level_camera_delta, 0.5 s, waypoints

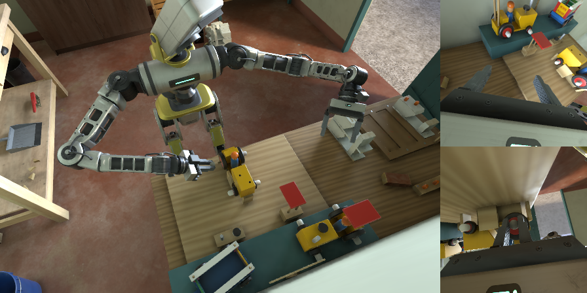R -76 833 442, 76 58 28, -36 3 93, 18. L 381 700 476, -24 62 -75, -95 0 30, 90. Base. Camera 918, -4 84 54, 100 5 0

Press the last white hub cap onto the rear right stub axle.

R506499503504502500490 L500500500 B500500500
